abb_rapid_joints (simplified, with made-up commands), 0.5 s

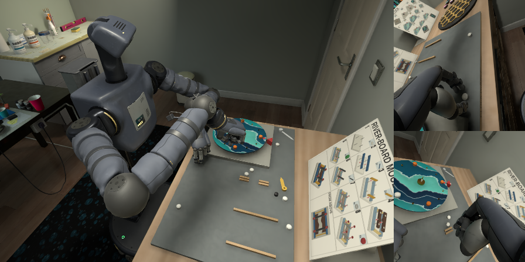R joints 99 37 -83 113 79 -69 40, 507 -33 184, 0 0 -100, 76 65 0, 0, tips 21 44 80, 17 48 124, 6 44 75, -10 40 66, -23 39 60. L joints 53 31 -64 136 50 -83 30, 363 -3 40, 0 0 -100, -50 86 0, 24, tips 15 -27 124, 24 -66 125, 6 -67 125, -10 -40 66, -21 -39 60. Torso joints 642. Base. Camera 609 -623 742, -28 72 -64, 95 32 -5
T_ROB_R: MoveAbsJ [99.5,36.8,-82.9,113.2,78.5,-69.1,40.1], v10, fine, tool0;
T_ROB_R: g_MoveTo 0.0;
T_ROB_R: Set_thumb [21.1,44.4,80.1];
T_ROB_R: Set_index [17.2,47.7,124.5];
T_ROB_R: Set_middle [6.0,43.6,74.7];
T_ROB_R: Set_ring [-10.2,40.2,66.4];
T_ROB_R: Set_little [-22.5,39.2,59.7];
T_ROB_L: MoveAbsJ [52.7,30.9,-63.8,135.5,50.1,-83.0,29.6], v10, fine, tool0;
T_ROB_L: g_MoveTo 24.0;
T_ROB_L: Set_thumb [14.6,-27.3,124.0];
T_ROB_L: Set_index [24.1,-66.0,125.4];
T_ROB_L: Set_middle [6.4,-66.5,125.4];
T_ROB_L: Set_ring [-9.9,-40.5,66.3];
T_ROB_L: Set_little [-21.4,-38.9,59.6];
Set_torso [641.8];
Set_base [0.0,0.0,0.0];

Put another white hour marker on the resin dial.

T_ROB_R: MoveAbsJ [99.5,36.8,-82.9,113.0,78.7,-69.1,39.9], v10, fine, tool0;
T_ROB_R: Set_thumb [21.0,44.5,79.9];
T_ROB_R: Set_index [17.3,47.4,124.4];
T_ROB_R: Set_middle [6.0,43.6,74.6];
T_ROB_R: Set_ring [-10.2,40.2,66.3];
T_ROB_R: Set_little [-22.5,39.2,59.6];
T_ROB_L: MoveAbsJ [51.1,31.6,-65.4,134.7,47.8,-80.9,28.8], v30, fine, tool0;
T_ROB_L: g_MoveTo 8.7;
T_ROB_L: Set_thumb [16.0,-38.1,122.5];
T_ROB_L: Set_index [23.2,-58.0,124.5];
T_ROB_L: Set_middle [6.4,-58.5,124.4];
T_ROB_L: Set_ring [-10.0,-40.5,65.6];
T_ROB_L: Set_little [-21.4,-38.9,58.6];
